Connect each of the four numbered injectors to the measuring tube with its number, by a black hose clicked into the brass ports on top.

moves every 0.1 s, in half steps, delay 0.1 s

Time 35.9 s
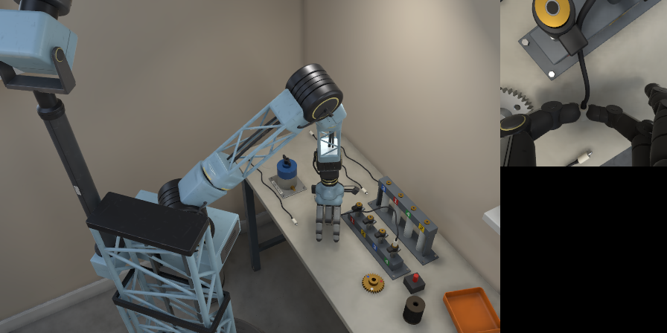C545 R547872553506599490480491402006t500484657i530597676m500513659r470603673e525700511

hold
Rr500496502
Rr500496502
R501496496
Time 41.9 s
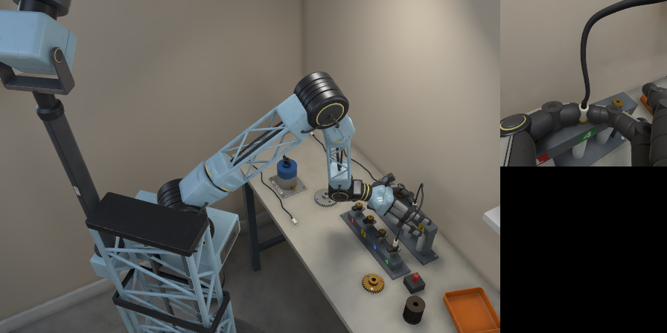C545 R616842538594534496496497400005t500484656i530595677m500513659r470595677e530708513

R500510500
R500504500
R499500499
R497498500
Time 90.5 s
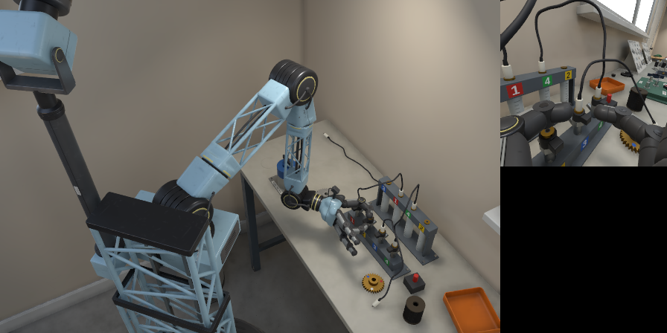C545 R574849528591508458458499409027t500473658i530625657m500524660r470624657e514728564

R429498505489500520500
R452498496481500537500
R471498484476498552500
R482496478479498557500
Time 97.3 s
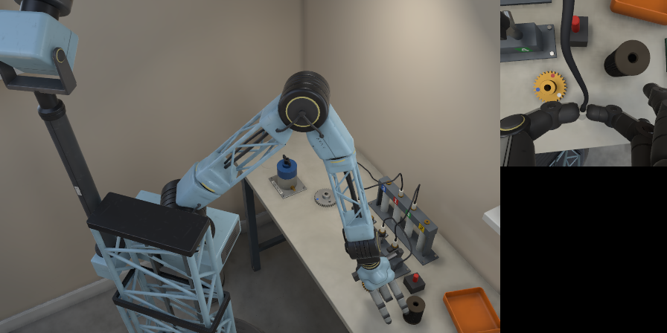C545 R578857469530595507532497405006t500483657i530595676m500513659r470597675e517689488

R513390579495508485500
R515398589498506484500
R514412587500506486500
R513428576501506487500
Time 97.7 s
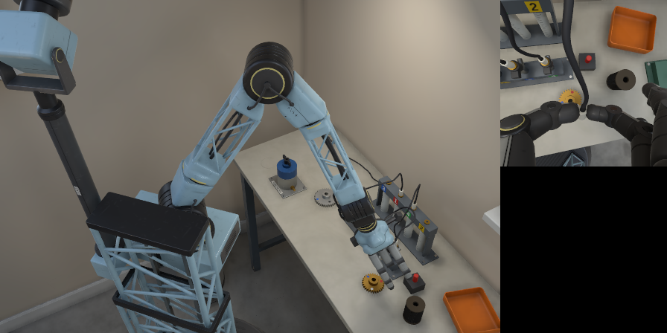C545 R581834484540592503527492404006t500483657i530594676m500513659r470594676e497673497

R513438568501506490500e445472523
R513444562503506491500e451478525
R513448559503504491500e457484531
R511454555501504490500e461488532
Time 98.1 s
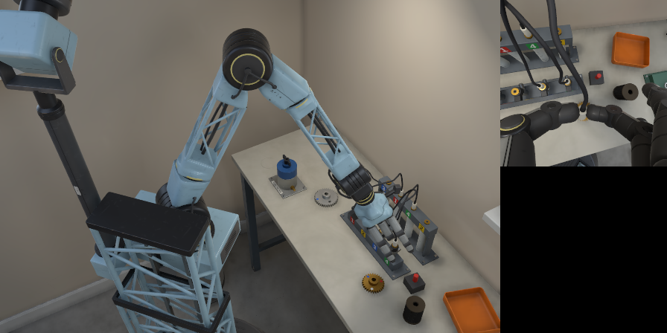C545 R583822498547588502521491403006t500483657i530594676m500513659r470594676e485667502

R513454553501504490500e461488532
R511456555503504491500
R514460555503504491500
R516464556501506490500
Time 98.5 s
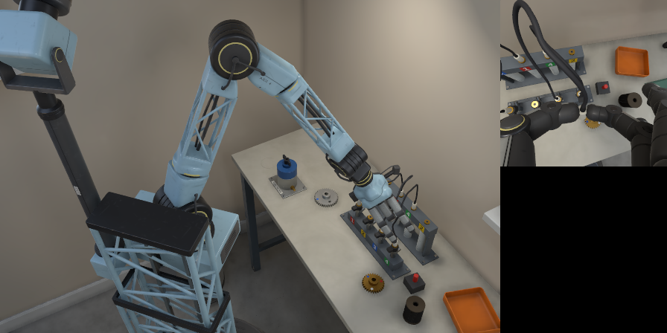C545 R586812509552585502518491402006t500483657i530594676m500513659r470594676e477665510

R516464553503506489500e473498529
R516464556503506489500e474498528
R519466556503506489500e474502536
R522468564503506489500e475508550
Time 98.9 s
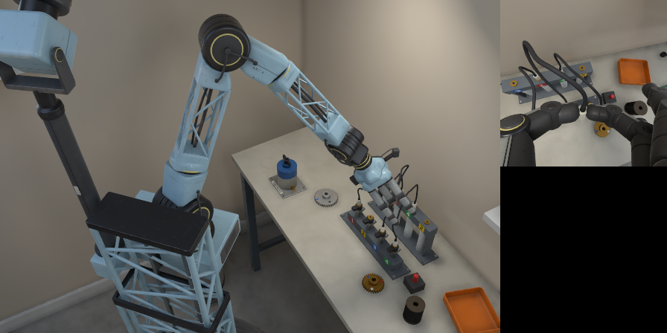C545 R589805520558581501513492401006t500483657i530594676m500513659r470594676e471664518

R522468567503506489500e473512557
R526466571502506486500e474516566
R538466591504508482500
R547476613505512477500
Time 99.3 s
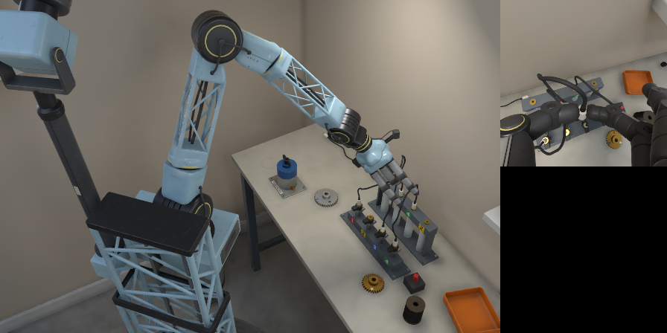C545 R595798535565576500508493401006t500483657i530594676m500513659r470594676e465667530

R553494627505512474500
R550520622504512473500
R538560605501510473500
R522596587498506476500
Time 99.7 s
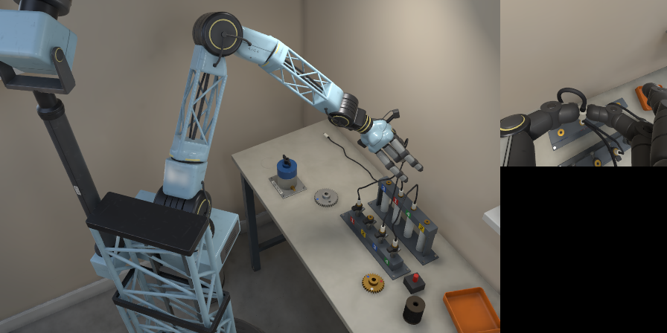C545 R605798559577564496499495400006t500483657i530594676m500513659r470594676e463678553

R500616552500502483500
R481620520500500492500
R469616504
R468604502
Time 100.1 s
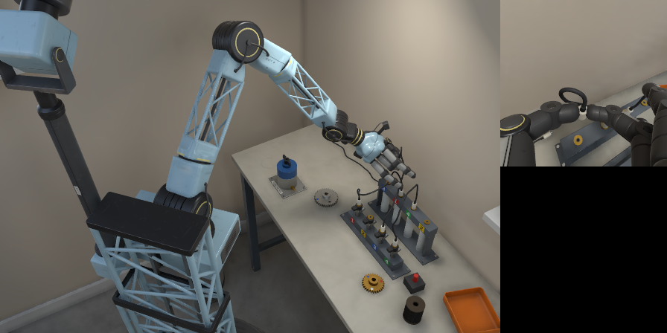C545 R604821569583556494496494400006t500483657i530594676m500513659r470594676e475690562

R480566501
hold
hold
hold
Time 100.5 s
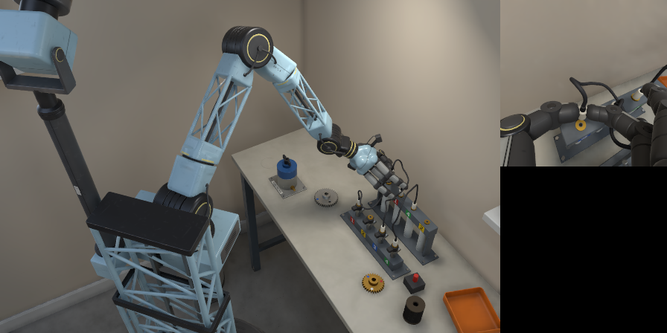C545 R601832569583556494497494400006t500483657i530594676m500513659r470594676e482697565

hold
hold
R499518499501500496500t500519488i500501500m500470479r500501500
R496534499t500522486m500467475
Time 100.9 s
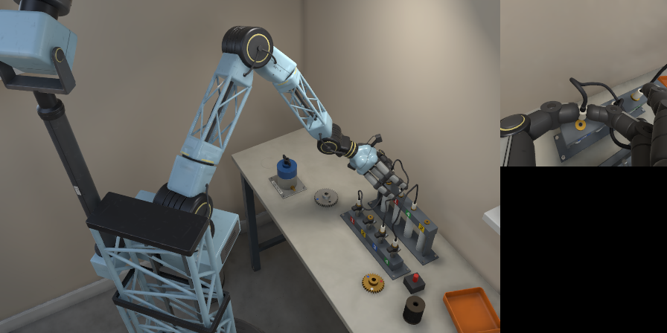C545 R601832569583556494497494400006t500483657i530594676m500513659r470594676e482696565

R497538497500500494500m500466475e516530518
R500528497m500466474e510524515
R500522500i500499500
R500520500
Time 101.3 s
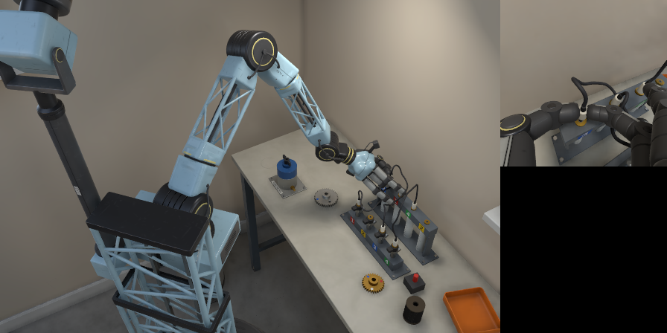C545 R601839569584553494497494400006t500483657i530595676m500513659r470595676e484701568

R501514499
hold
hold
hold
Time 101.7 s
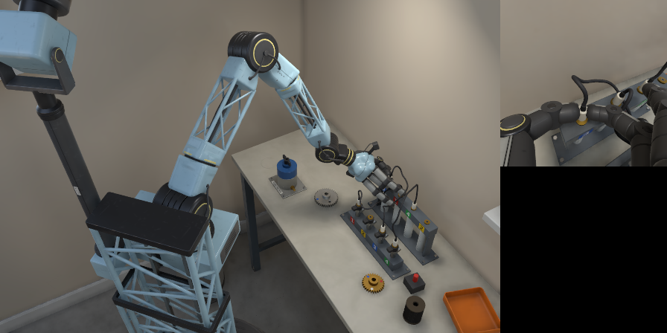C545 R601840569584553494497494400006t500483657i530594676m500513659r470595676e485703568

hold
R501514499503500497500
R501520499503500494500
R501524499
R501526499
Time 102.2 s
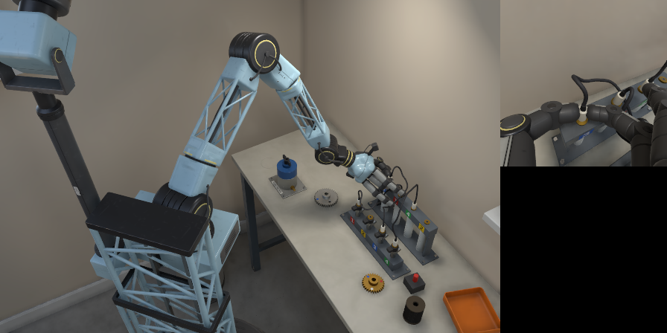C545 R601841569586551495496496400006t500483657i530594676m500513659r470595676e486704569

R501526499
hold
R501518499
hold
R501518499
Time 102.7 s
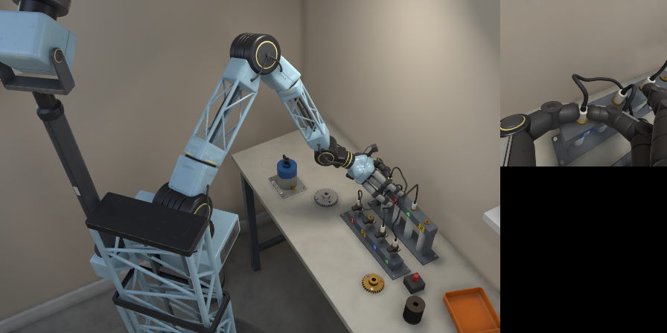C545 R601842569586551495496496400006t500483656i530594676m500513659r470595676e487705569

R501518499498500496500
R499518499498500493500
hold
hold
R500512500
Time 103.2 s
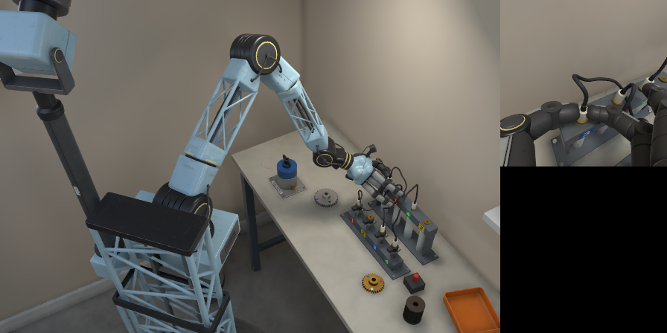C545 R600842569587548494496496400006t500483656i530594676m500513659r470596676e487706570

R499506499
R499502499
R496498499
hold
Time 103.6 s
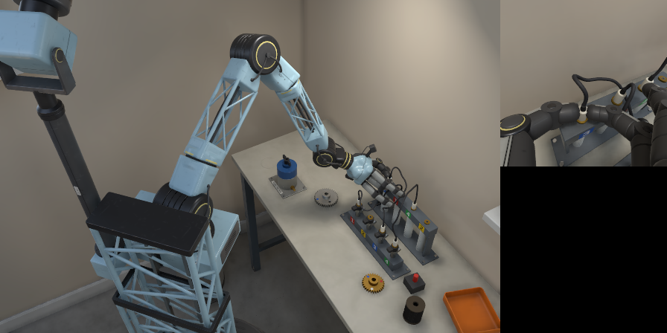C545 R600842569587549494496495400006t500483657i530594676m500513659r470596676e486706570

hold
Ri500501500m500466475
Rt500515490i500508496m500475483r500507497
Rt500502498i500517491m500495495r500520489
Rt500492501i500522487m500510500r500518489
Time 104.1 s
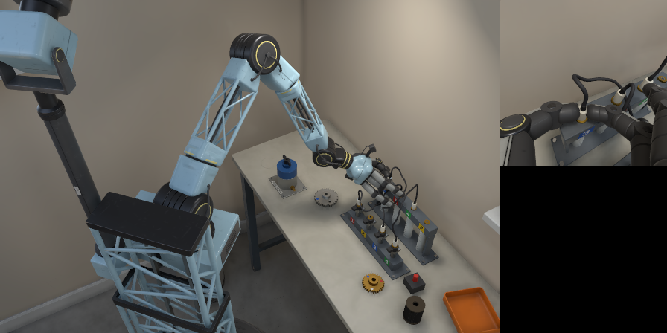C545 R600842569587548494496495400006t500483657i530596676m500512659r470597675e486705570

Rt500490502i500521486m500512501r500519487
Rt500490501i500515489m500513501r500518485
Rt500495500m500509501r500516486
Rm500506501r500510490
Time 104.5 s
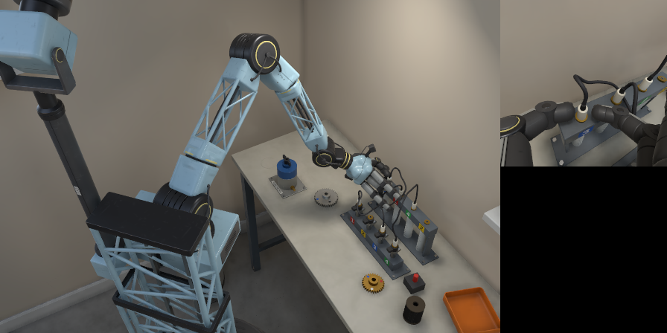C545 R600841569587548494496495400024t500475658i530621660m500523660r470622660e486705570

Rt500501500r500507493
Rt500501500i500502498m500501500r500504496
R497498500r500502498
R476494502m500499500r500499501
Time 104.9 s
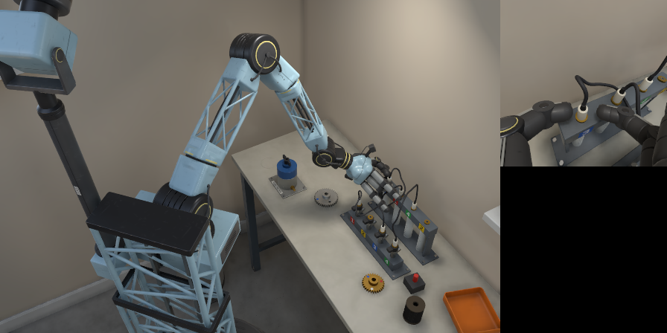C545 R600841569587548494496495400031t500474658i530623659m500528660r470631651e486705570

R451488503m500498500r500498502
R421484505m500497500r500497502
R404482505r500498502
R390482512m500498500r500499500e427468511
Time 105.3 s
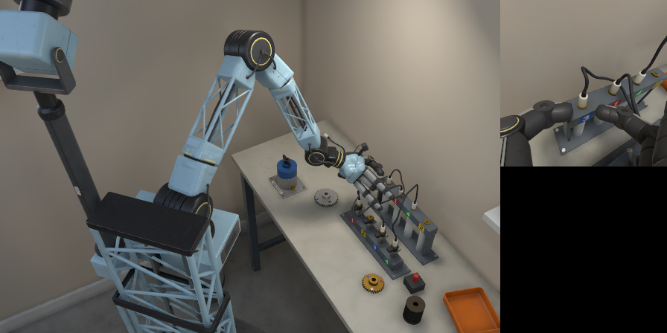C545 R591839569587548495497495400029t500474658i530623659m500526660r470627655e481701570

R385482523r500501499
R393488552
R412496582501502501500
R436504608503500503500r500500501
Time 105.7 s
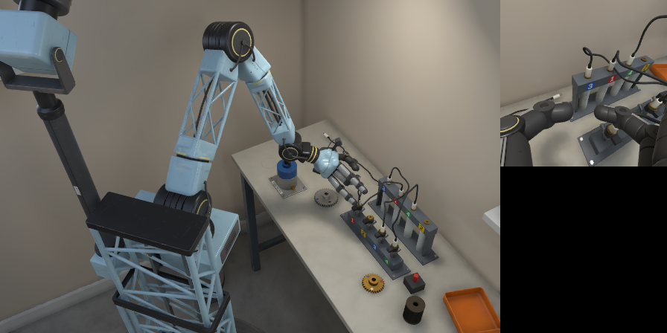C545 R569836575587548495497495400027t500474658i530623659m500524660r470625656e466695572

R452506623504498504500r500499501
R467508628506494505500
R477508629507492507500r500499501
R480508629509490508500
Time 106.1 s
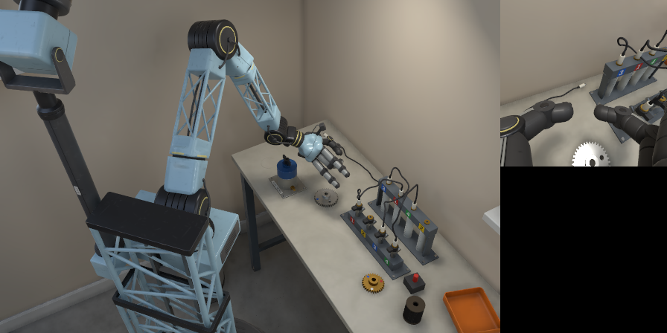C545 R558837598586551498499498400027t500474658i530623659m500524660r470625657e456697577

R482508629509490508500
R484508631509488508500
R485508629509488508500
R485506629512486508500
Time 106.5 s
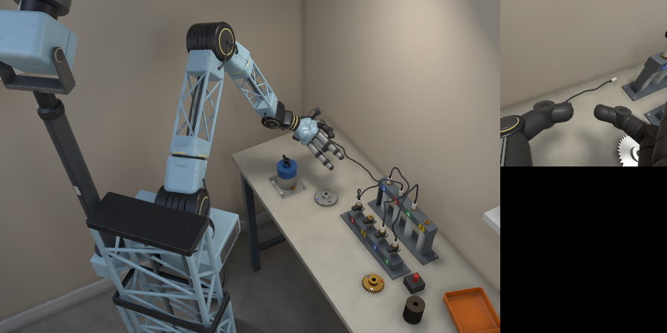C545 R554839625583555506505504400027t500474658i530623659m500524660r470625657e454701581

R484508628513486510500e502526518
R485508629512484511500e506528520
R484510631512484511500
R487512628512484511500
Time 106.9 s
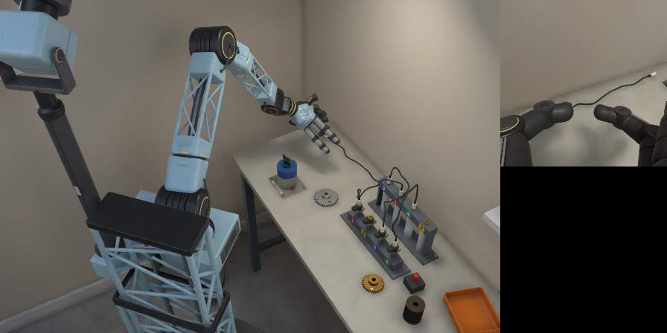C545 R550841652578560517513511402027t500474658i530623659m500524660r470625657e455706585

R489514628512484511500
R494518629512482514500
R498524627512480514500
R512534621510480515500
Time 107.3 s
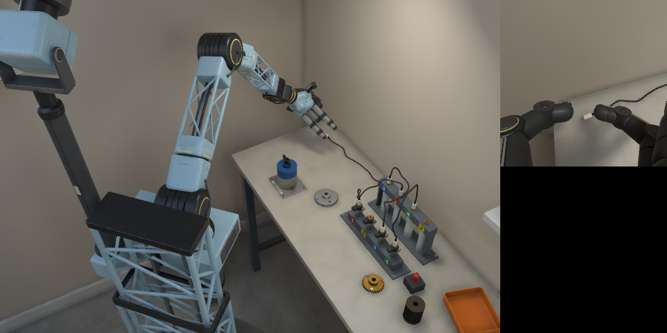C545 R547844679571564530522520404027t500474658i530623659m500524660r470625657e460715589

R523546613510480515500
R536556581507486513500
R539558546506490508500
R527538518
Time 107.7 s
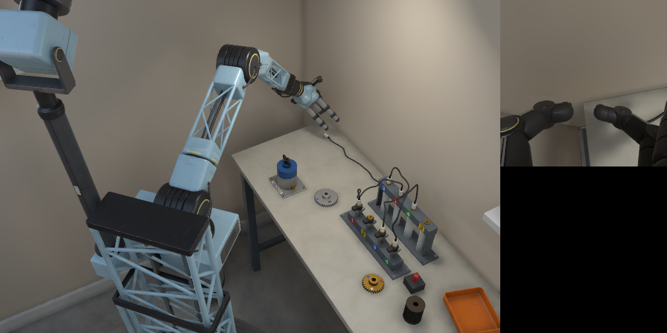C545 R551853701560569540530527409027t500474658i530623659m500524660r470625657e473730592

hold
hold
hold
hold
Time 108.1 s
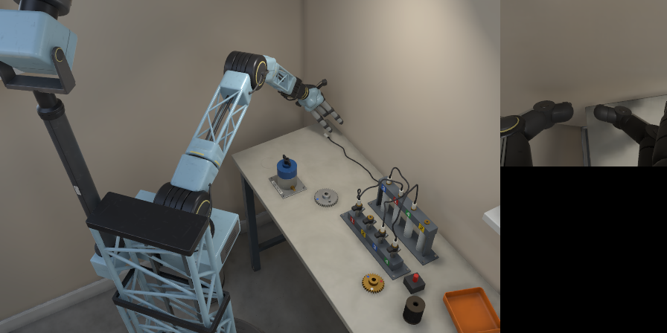C545 R554857704558569543532529410027t500474658i530623659m500524660r470625657e477735593

hold
R506524505
R510546510e503544514
R510554507e499548518
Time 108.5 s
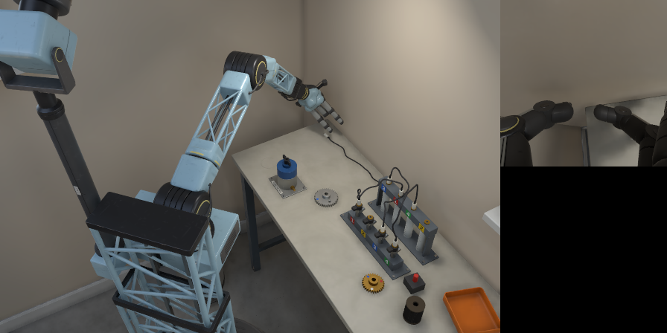C545 R554858704558569543532529410027t500474658i530623659m500524660r470625657e477736594

R504538504
R500528500
R499526501
R496518502
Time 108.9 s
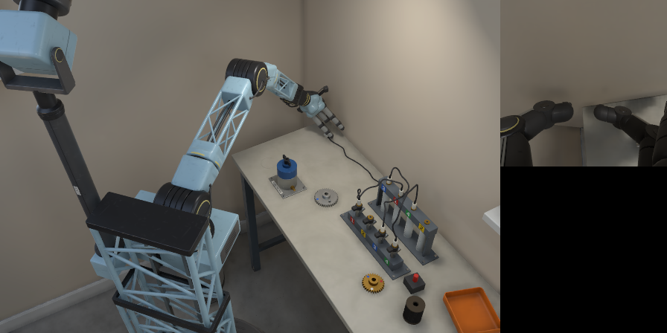C545 R556867705558569543532529410027t500474658i530623659m500524660r470625657e477744596

R490506502
R480502501
R472502498
R466500487
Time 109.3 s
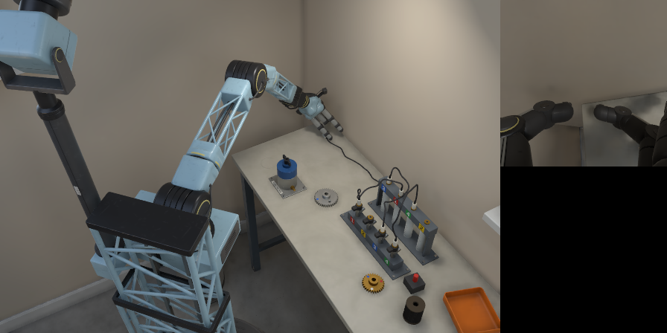C545 R554870705558569543532529410027t500474658i530623659m500524660r470625656e476745597

R465500473r500499501
R468500464
R475496462
R485474475e470464497
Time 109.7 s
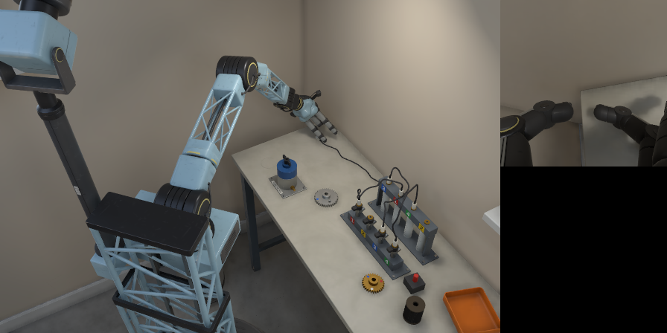C545 R547870701558569543533529410027t500474658i530623659m500524660r470624657e468740598

R495450490503504503500
R500440497507512513500
R503448491515520525500
R502456486518526536500
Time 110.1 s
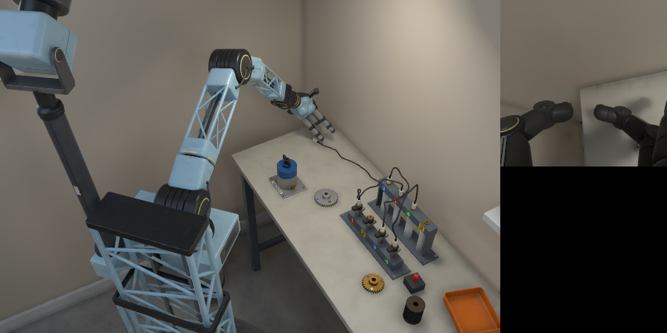C545 R545862697557570543528532410027t500474658i530623659m500524660r470624657e466732596

R499462480520530543500
R499468475517532543500
R498474470511530544500
R495478465504530542500
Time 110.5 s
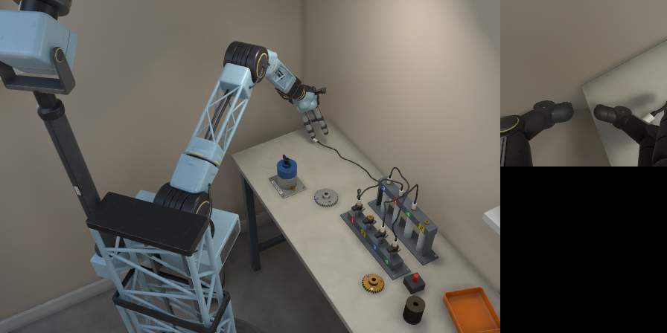C545 R545854693546578542499548412027t500474658i530623659m500524660r470624657e481722585

R497480459500530541500
R499488455496530543500
R497498451490532546500
R499510446483536547500
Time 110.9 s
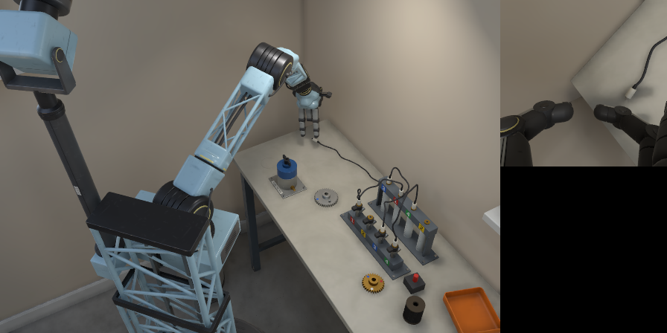C545 R543850685531589534466544417027t500474658i530623659m500524660r470624657e499720572

R501520449481536546500
R500536456480536544500
R503548465477536544500e562594490
R504558473478534540500e557608498
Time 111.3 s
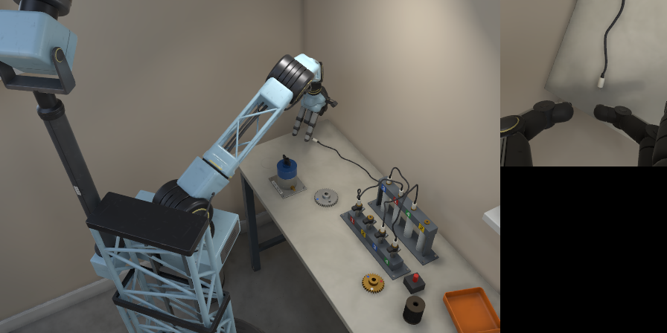C545 R543854675508598518436519426027t500474658i530623659m500524660r470624657e513728565

R505568483484526529500e547608500
R503562491491516516500e530584503
R500538497496506507500e513546504
hold
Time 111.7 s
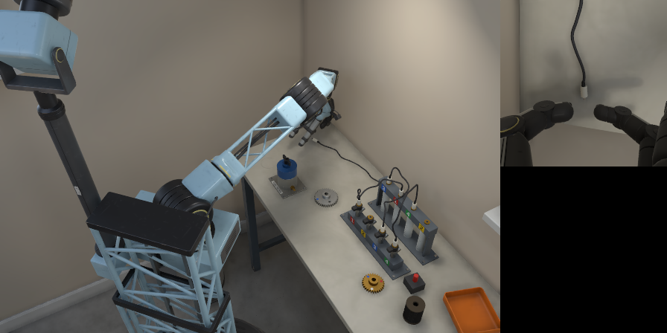C545 R543867670490599507421496439027t500474658i530623659m500524660r470624657e522748565

hold
hold
R497530500500492500500
R492556500501484501500
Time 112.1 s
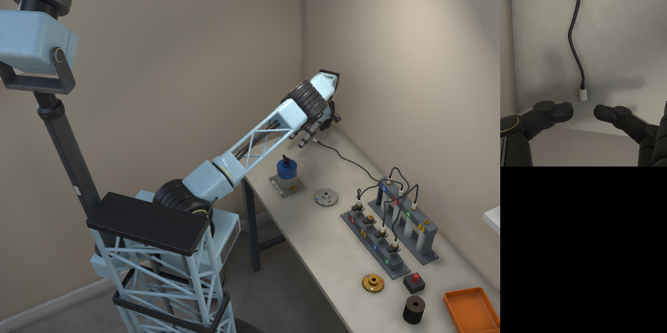C545 R543868670489599506421495439027t500474658i530623659m500524660r470624657e522750565

R492568500501486501500
R496554502
R499538499
R500530500
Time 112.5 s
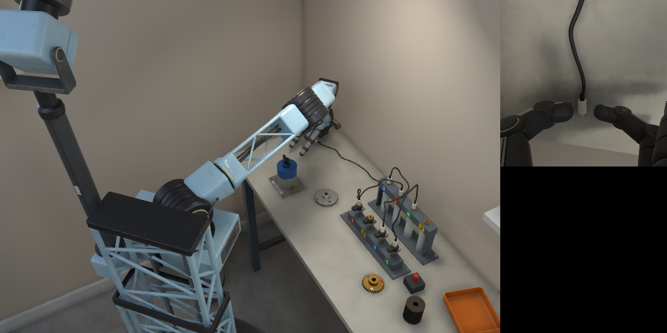C545 R542880671488599506426495433027t500474658i530623659m500524660r470624657e523758567

hold
R500506500
R499504499t500499501
hold
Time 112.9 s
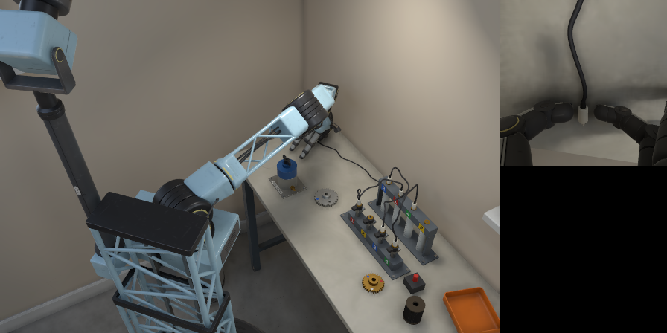C545 R542883671488599506426495433026t500475657i530623659m500524660r470624657e523761568

Rt500500501i500502498m500498500
R497502500t500504501m500495500
Rm500495500
Rm500495500
Rt500503501m500495500
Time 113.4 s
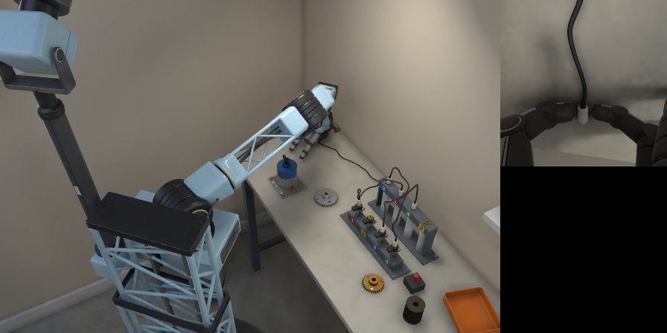C545 R542883671488599506426495433019t500478657i530622660m500520660r470624657e523760568

Rm500495500
Rt500503501m500495500
Rt500503500m500495500
R499502499t500504500m500495500
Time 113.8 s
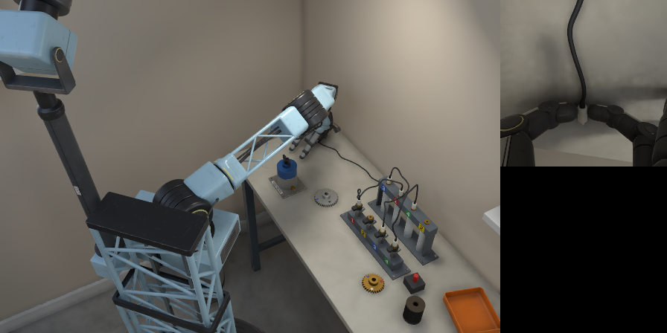C545 R542883671488599506426495433011t500480658i530622660m500514660r470624657e523760568

R499498499t500502499m500495498
R499492499t500508496i500499500m500486491r500495504
R497478500t500514491i500496504m500477483r500493506
R500462500t500515490i500493506m500475482r500493506
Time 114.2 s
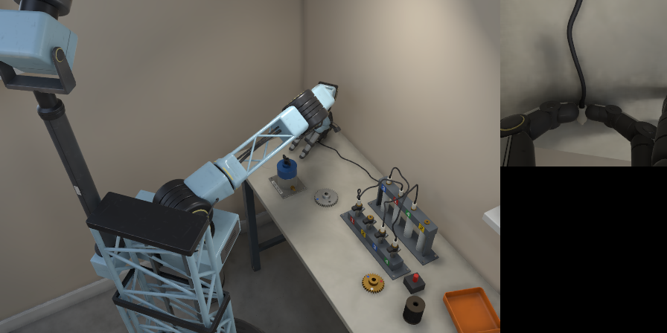C545 R542882671488599506426495433006t500482658i530619662m500512659r470622659e523760567

R500448500t500517490i500493505m500475484r500492506
R501446499i500493505r500492506
R500462500i500493505r500492506
Ri500493505m500475483r500492505
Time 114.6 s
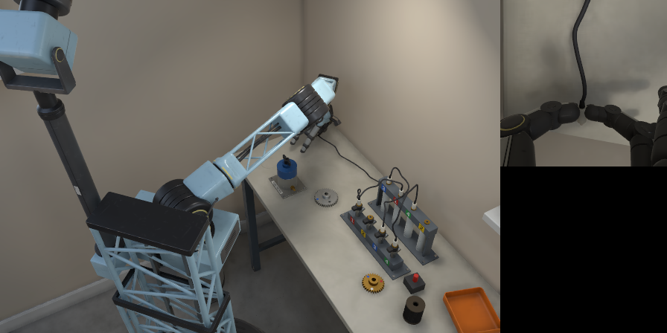C545 R542872671488599506426495433005t500483657i530611668m500511659r470613667e523754566

Ri500495503r500492505
Ri500499501
Ri500501499r500494503
R499494499499500499500
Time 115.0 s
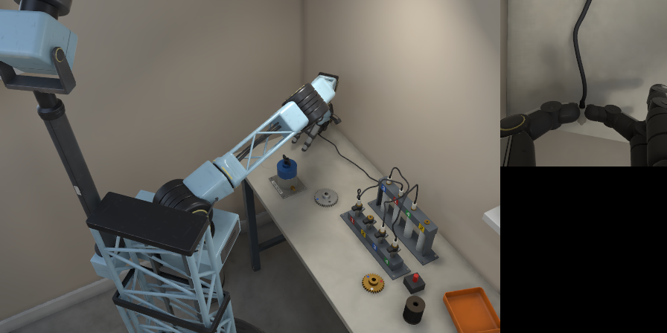C545 R542871671488599506426495433005t500483657i530604673m500511659r470604672e523753565

R499456499494502492500r500495502
R498406496490502485500r500495502
R495370490484504476500e447398516
R494364483480506475500r500496502e434396517
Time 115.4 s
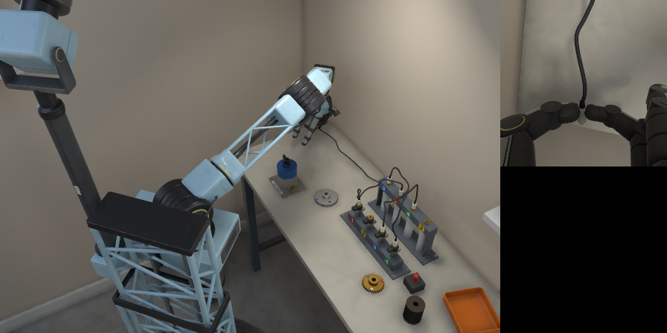C545 R542859670495600502425497434005t500483657i530603673m500511659r470597675e520746566

R494366475478508471500
R495368462477508470500
R496372449477510470500
R496378444479512469500
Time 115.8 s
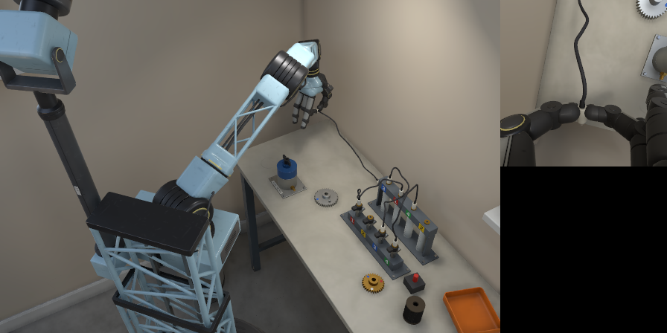C545 R541833663514598487422504438005t500483657i530603673m500511659r470594677e507724568

R497388439481512471500
R497398434482512472500
R497412434482512475500
R501422432484512476500
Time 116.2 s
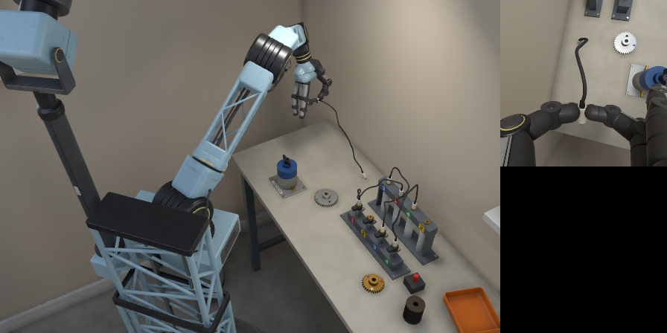C545 R541811650532591475418513444005t500483657i530603673m500511659r470594677e496706564

R499428428484512476500
R498430418484514476500
R496436408485516475500
R497444398485518472500
